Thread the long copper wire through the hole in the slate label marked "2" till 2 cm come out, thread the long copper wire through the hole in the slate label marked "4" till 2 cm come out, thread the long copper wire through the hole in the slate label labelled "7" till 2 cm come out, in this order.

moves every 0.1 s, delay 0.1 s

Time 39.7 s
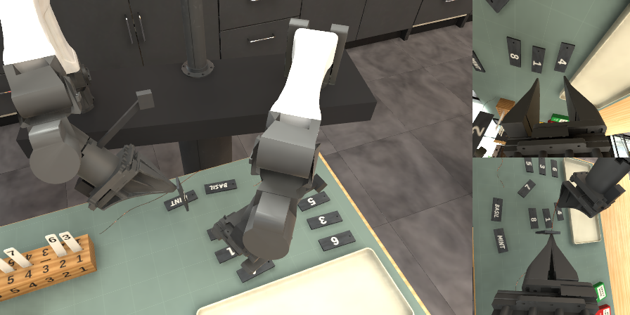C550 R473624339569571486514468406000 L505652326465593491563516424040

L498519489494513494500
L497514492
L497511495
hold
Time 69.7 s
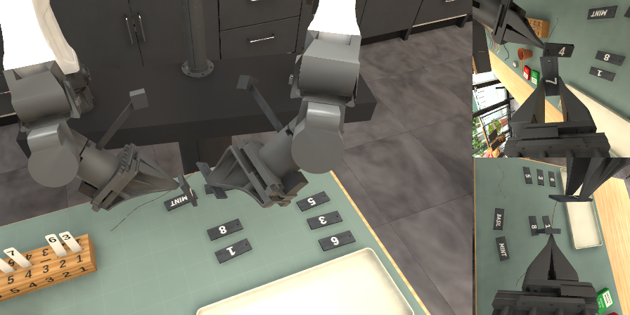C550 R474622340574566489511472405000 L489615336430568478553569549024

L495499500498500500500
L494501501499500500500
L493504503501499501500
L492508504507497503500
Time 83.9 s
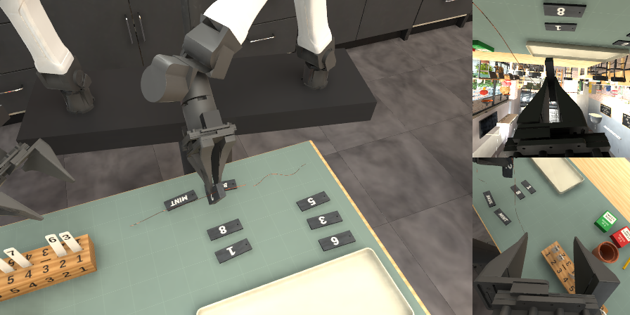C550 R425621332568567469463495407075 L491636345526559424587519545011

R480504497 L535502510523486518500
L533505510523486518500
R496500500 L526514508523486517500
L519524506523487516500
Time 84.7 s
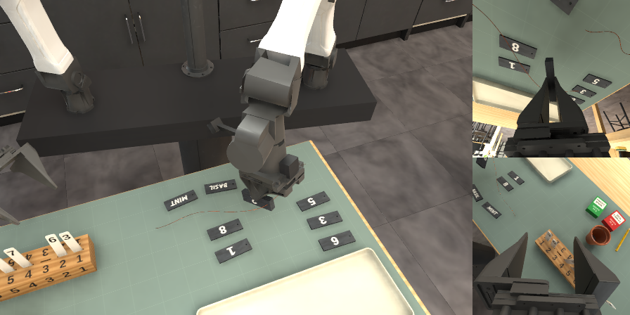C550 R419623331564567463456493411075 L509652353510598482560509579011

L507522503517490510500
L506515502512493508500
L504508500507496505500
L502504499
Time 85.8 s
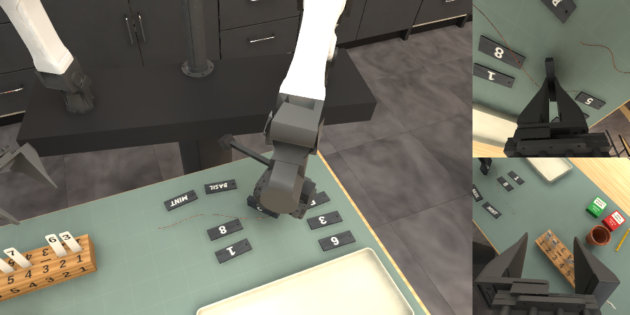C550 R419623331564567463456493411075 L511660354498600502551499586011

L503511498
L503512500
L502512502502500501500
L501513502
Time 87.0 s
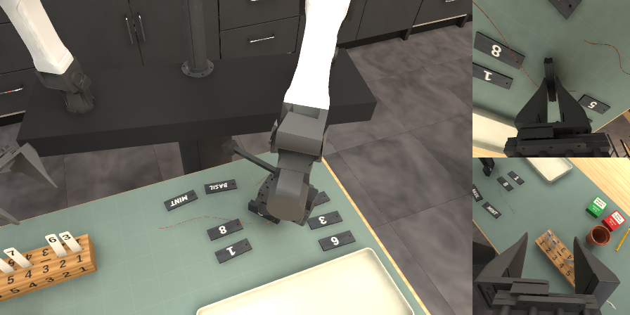C550 R419623331564567463456493411075 L512663353496600503550500587016

hold
L501507500500500500500
hold
hold
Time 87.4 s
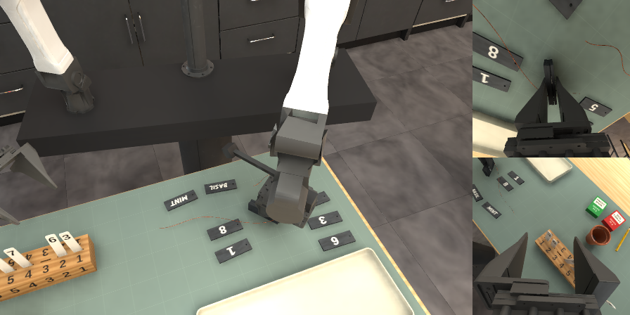C550 R419623331564567463456493411075 L512665353495600503550500587016

hold
L501502500500500500516
L500498498499500500518
L500490497
L502481497498500500506
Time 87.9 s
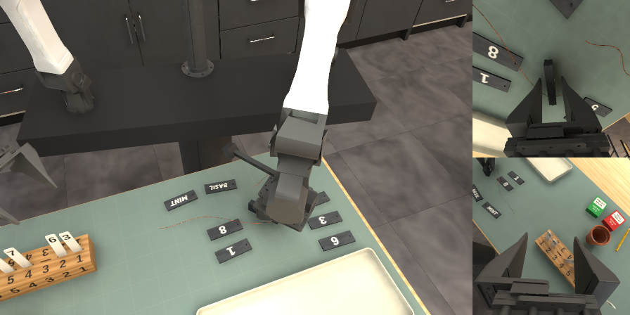C550 R419623331564567463456493411075 L512664353495600503550500587034

L505471501497500499500
L512464506496500497515
L524457516494500493500
L536455528493500490514
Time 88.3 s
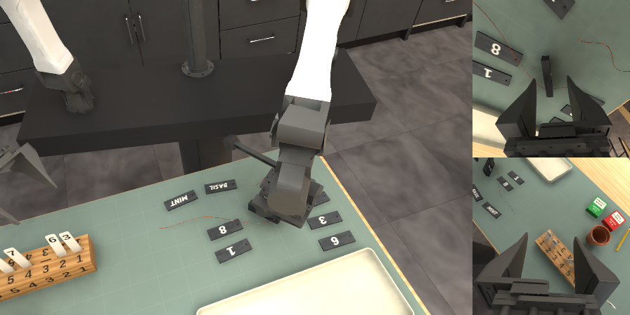C550 R419623331564567463456493411075 L514658355497600502550500587055

L542457535493500488500
L542462536494500487506
L535470531496500489500
L526478524497500492500
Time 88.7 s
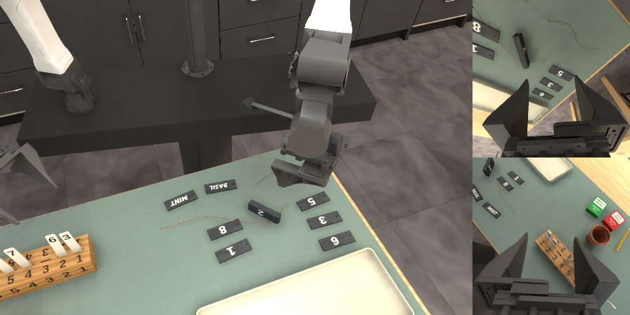C550 R419623331564567463456493411075 L527642364511599492550501587075

L516487515
hold
hold
hold
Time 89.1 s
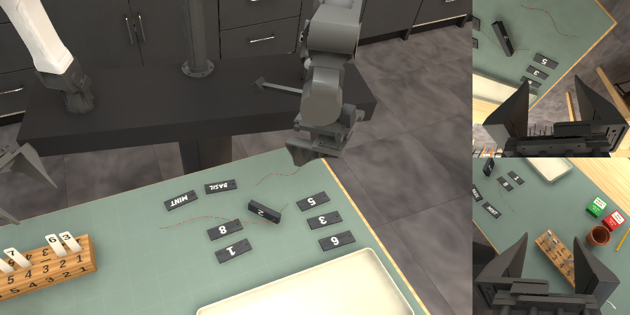C550 R419623331564567463456493411075 L533637370517598489550501587075

hold
hold
hold
hold
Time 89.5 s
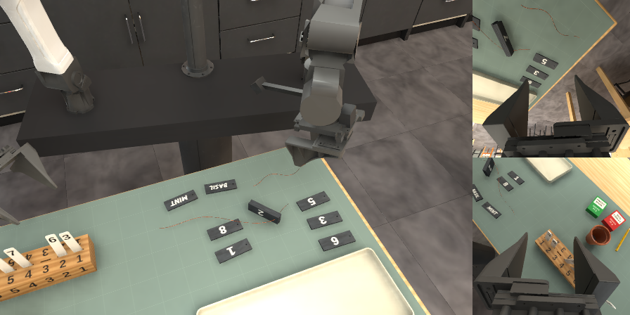C550 R419623331564567463456493411075 L533637370517598489550501587075

hold
hold
hold
hold
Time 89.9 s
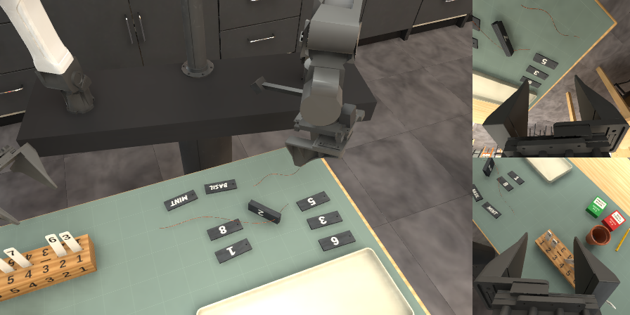C550 R419623331564567463456493411075 L533637370517598489550501587075

done
